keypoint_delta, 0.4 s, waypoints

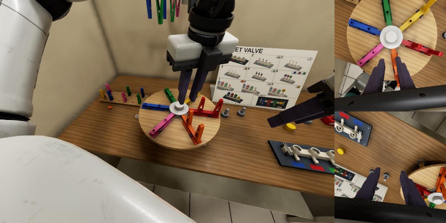R 292 209 175, 8 93 37, -99 12 -10, 50. L 60 215 266, -5 99 15, 95 0 32, 27. Base. Head 28 46. Camera 444, 0 72 70, 100 0 0

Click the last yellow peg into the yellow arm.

R499500501500500500500500500 L370529585511503473508503486
